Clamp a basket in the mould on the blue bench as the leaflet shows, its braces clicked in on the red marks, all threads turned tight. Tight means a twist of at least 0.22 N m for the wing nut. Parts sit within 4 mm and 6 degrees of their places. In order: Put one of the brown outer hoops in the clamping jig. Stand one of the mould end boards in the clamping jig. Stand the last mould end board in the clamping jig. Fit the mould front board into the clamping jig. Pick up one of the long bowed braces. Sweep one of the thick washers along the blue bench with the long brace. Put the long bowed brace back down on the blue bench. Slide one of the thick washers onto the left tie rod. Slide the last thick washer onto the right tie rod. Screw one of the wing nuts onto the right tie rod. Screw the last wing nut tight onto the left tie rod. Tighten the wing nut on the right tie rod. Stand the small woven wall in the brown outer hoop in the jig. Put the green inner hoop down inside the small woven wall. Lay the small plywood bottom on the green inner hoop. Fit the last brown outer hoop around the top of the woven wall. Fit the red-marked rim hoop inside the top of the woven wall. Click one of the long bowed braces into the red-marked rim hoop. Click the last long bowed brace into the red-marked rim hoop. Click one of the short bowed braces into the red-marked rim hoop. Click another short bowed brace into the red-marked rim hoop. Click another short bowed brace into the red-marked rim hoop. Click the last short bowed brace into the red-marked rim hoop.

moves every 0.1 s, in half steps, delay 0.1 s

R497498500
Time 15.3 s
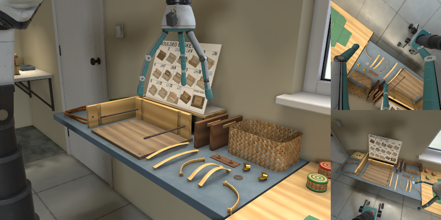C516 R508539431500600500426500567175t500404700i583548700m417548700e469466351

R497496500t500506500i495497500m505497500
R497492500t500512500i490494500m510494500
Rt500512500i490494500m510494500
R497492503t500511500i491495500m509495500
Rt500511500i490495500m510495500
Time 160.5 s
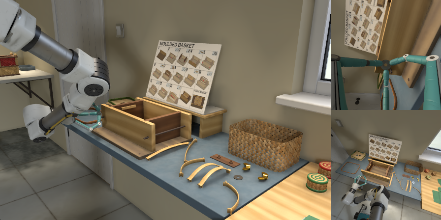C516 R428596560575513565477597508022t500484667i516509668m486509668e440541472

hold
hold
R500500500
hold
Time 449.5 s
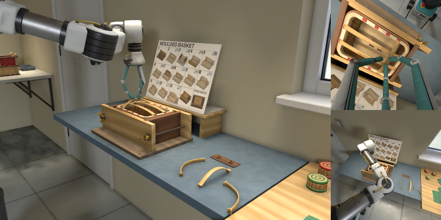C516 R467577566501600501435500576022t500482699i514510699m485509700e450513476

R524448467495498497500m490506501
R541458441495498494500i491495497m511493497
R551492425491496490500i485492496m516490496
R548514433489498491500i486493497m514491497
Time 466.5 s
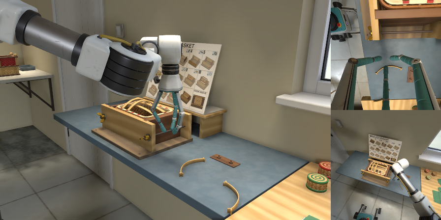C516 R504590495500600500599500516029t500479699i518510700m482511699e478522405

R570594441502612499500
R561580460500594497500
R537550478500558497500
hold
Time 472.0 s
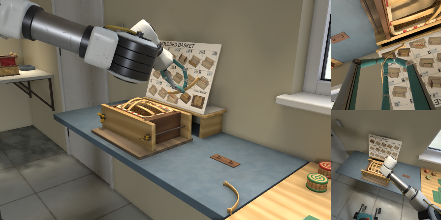C516 R516561538551573545493452587001t500489699i504502699m495503699e480516415

R419472529469440429500
R439480519476458449500
hold
hold
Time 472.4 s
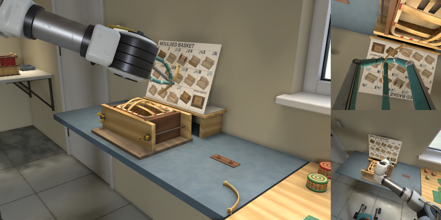C516 R504555544560559553447480582001t500489699i504502699m495503699e480516417

hold
R497498500
hold
R479496503494490484500
R447494507480474459500e501498510
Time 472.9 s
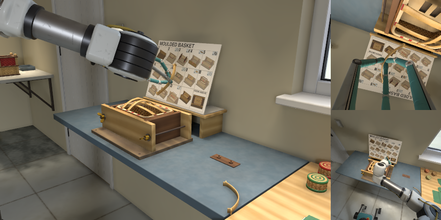C516 R503555544561558554444484581001t500489699i504502699m495503699e480516417

R414496509467460436500e500502521
R397498508461454422500e497506532
R391510503456456416500e495512539
R390518499456460414500e490516549
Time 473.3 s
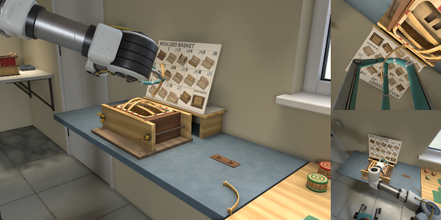C516 R492554545566547558429515569001t500489699i504502699m495503699e480517421

R390530493453464413500
R393542487452468412500
R398556481450474410500
R407568476450480410500
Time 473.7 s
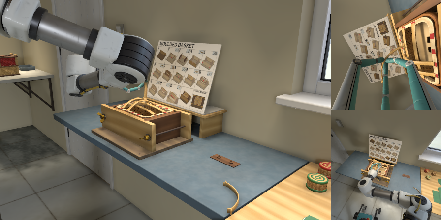C516 R474557545572528564437566541001t500489699i504502699m495503699e478520431

R417582472449484409500e452578539
R430592469449490409500e440604507
R449584470458494425500e444600485
R469552480475498453500e466562482
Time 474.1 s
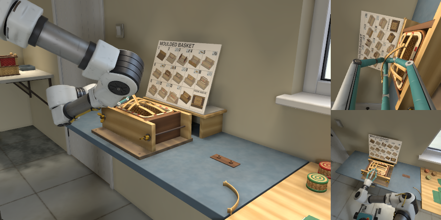C516 R460569541575508566480597511001t500489699i504502699m495503699e470532439

hold
hold
hold
hold
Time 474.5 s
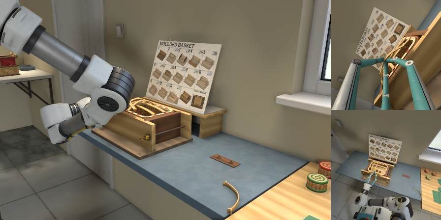C516 R457575538575500566500600500001t500489699i504502699m495503699e465540438

R499498498
hold
R500500500
R500500500
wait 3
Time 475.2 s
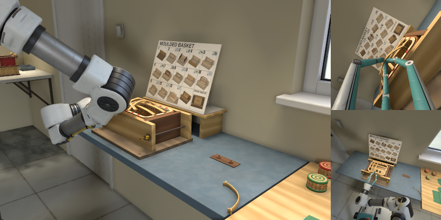C516 R457576538575500566500600500001t500489699i504502699m495503699e465540437

R494512500503500503500e491516487
R492524499505502506500e482532479
R492530499505502506500e480532480
R494522500
R497512500
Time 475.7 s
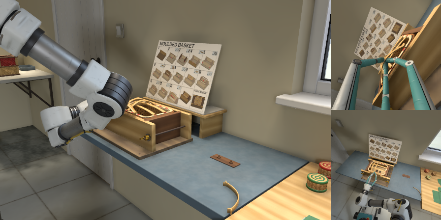C516 R456579538575501566497600502001t500489699i504502699m495503699e463544435

R497504500501500502500
hold
hold
hold
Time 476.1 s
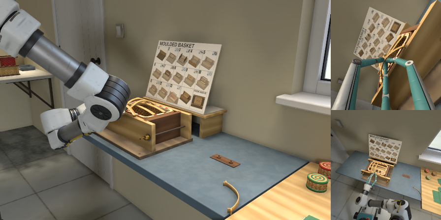C516 R456581538576500566496600504001t500489699i503502699m495502699e462545435

Rt500507498i491495496m508496497
Rt500501499i500500498m500501498
Rt500495500i510506500m492506500
R497500500t500493500i513508500m489507500
Rt500493500i511507501m490506501
Rt500496501
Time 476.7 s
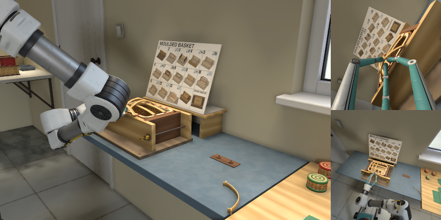C516 R456581538575501566496600503015t500484699i511506699m488507699e462546435

Rt500499500
hold
R497498500t500501500
R497500500
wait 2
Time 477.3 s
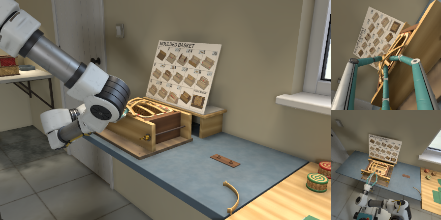C516 R456581538575501566496600503026t500481700i516510699m483510699e462546435

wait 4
R496496501
hold
hold
R497498500
hold
hold
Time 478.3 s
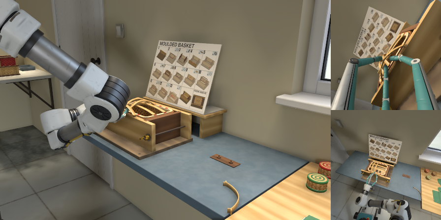C516 R456581538575501566496600503025t500481700i516510699m483510699e462546435

R473498478t500494500i505503500m495503500
R449496460e481530469
R428486457495500504500e470542463
R425470475492500509500i502501500e465544467
R435444520483500520500
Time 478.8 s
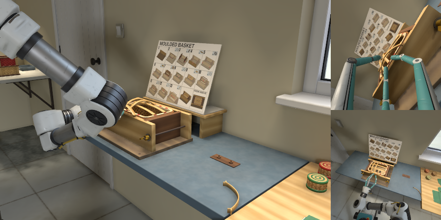C516 R450581533575502566495600502036t500475700i521512699m479512699e459550432

R453424562473502529500
R487416594462500539500
R519424603456500547500
R549440595453498549500
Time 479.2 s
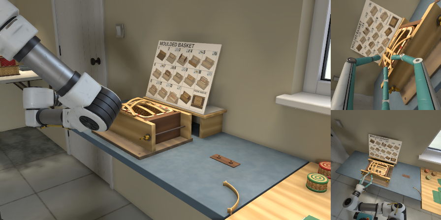C516 R442573538575518564483598492037t500475700i522513699m478513699e455552437

R567454577453496552500e541432549
R573466550451496554500e552420534
R571474526451496554500
R555480499451496554500
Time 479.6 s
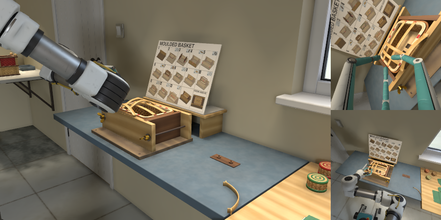C516 R452566554561559552453580463038t500475700i522513699m478513699e461542447

R538488477451496554500
R521498457453496555500e534446502
R508508445451496554500e543428494
R497526439451498554500e549414489
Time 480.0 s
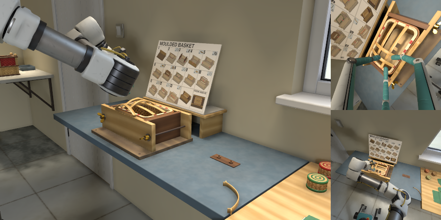C516 R459566551537587532434549443038t500475700i522513699m478513699e467532449

R490536440454498551500e545414487
R490530455469500538500e530440489
R492516475484500522500
R495504491494500508500
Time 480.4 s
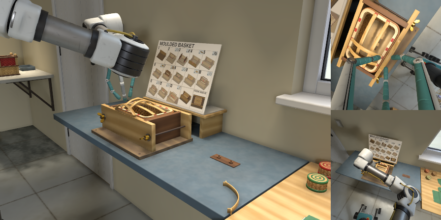C516 R457572540510599508426513434038t500475700i522513699m478513699e474518448

hold
R496498501
hold
hold
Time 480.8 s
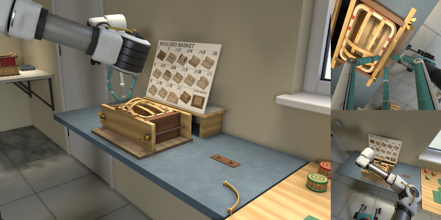C516 R456573539506600505425508434038t500475700i522513699m478513699e475517447

R496520498502500499500
R494540500
R496540498
R497520500
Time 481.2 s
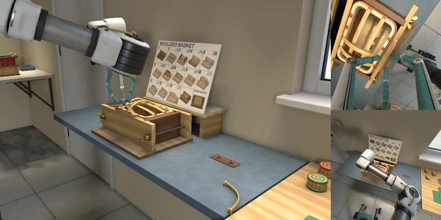C516 R456577538506600506425508434038t500475700i522513699m478513699e474518447

hold
hold
hold
Rt500505500i496498500m504498500
hold
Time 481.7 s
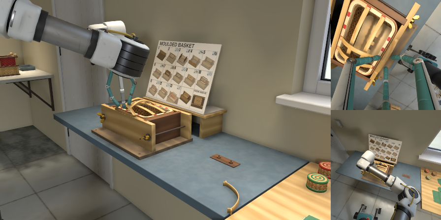C516 R456578539506600506425509434037t500475700i522513699m478513699e474520447

Rt500505500i496498500m504498500
Rt500505500i496498500m504498500
Rt500505500i496498500m504498500
Rt500505500i496497500m504498500
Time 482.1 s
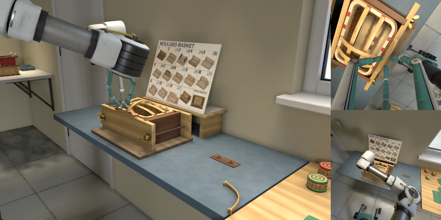C516 R456578539506600506425509434026t500481700i517510699m483510699e474520446

Rt500505500i496497500m504498500
Rt500501500i496497500m504497500
Ri501500500m504497500
Rt500500499m504496500
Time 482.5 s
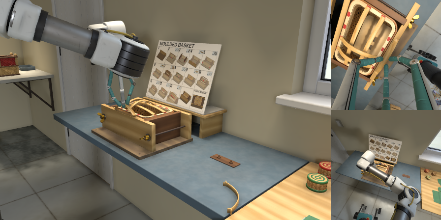C516 R456578538506600506425509434018t500484700i513508700m488508700e474520446

Rm504496500
Rt500505499i496497499m502498499
Rt500507498i493496498m504497498
hold
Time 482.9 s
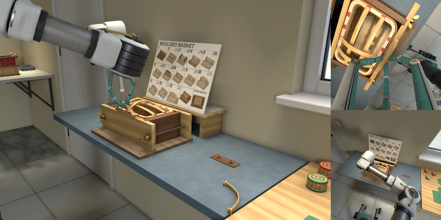C516 R456578539506600506425509434017t500484700i513508700m490507700e474520446

Ri497497499m504495498
Ri497496499m503495498
hold
hold
